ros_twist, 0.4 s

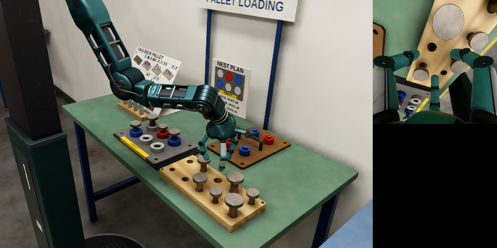R 304 -407 939, 0 1 -100, -99 15 0, 66, tips 0 -41 153, 36 21 153, -35 20 152. Base. Camera -387 -977 1511, 62 65 -45, 73 -68 1

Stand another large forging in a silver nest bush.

twist: {linear: {x: 0.001, y: -0.140, z: -0.010}, angular: {x: 0.00, y: 0.00, z: -0.41}}
gripper: {position: 0.066}
thumb: {thumb_x: 0.000, thumb_y: 0.000, thumb_z: 0.000}
index: {index_x: 0.000, index_y: 0.000, index_z: 0.000}
middle: {middle_x: 0.000, middle_y: 0.000, middle_z: 0.000}
cmd_vel: {linear: {x: 0.000, y: 0.000}, angular: {z: 0.000}}
